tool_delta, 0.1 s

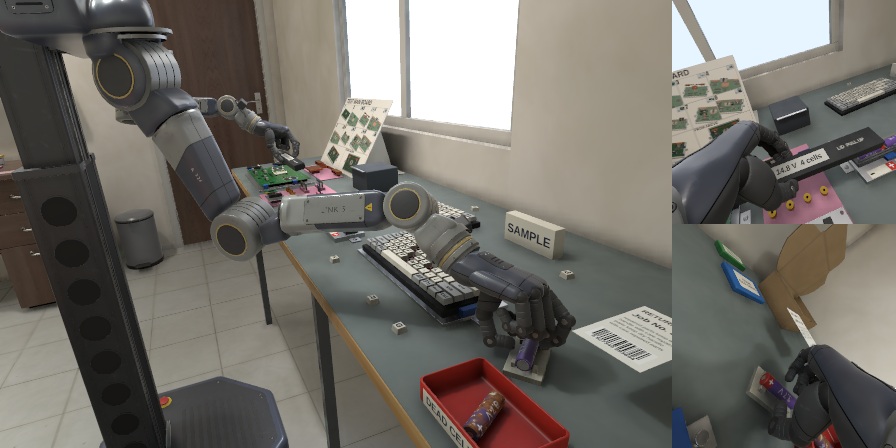R 215 345 438, 11 92 -37, 79 -31 -52, 15, tips 17 26 106, 17 69 108, 6 43 74, -10 41 66, -21 39 59. L -171 232 1303, 29 89 -34, -92 17 -35, 26, tips 15 -26 124, 23 -67 126, 6 -67 126, -10 -43 56, -22 -42 51. Base. Camera 363, -3 34 94, 100 8 0

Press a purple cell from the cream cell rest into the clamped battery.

R500500504500500500499t500500501i499500500m500500500r500500500l500500500 L500500500500500500485t501483495i500510497m500508497r500500500l500500500 B500500500
